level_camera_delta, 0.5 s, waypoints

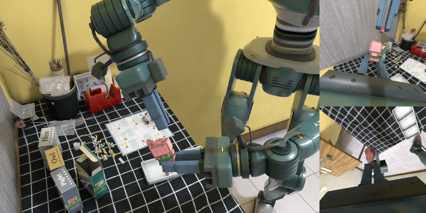R 5 358 388, 40 85 -34, 21 28 94, 7. L 21 442 358, -97 21 13, 19 28 94, 24. Camera 665, 0 64 77, 100 0 0

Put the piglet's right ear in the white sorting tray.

R483595578540545515493 L500500500500500500476
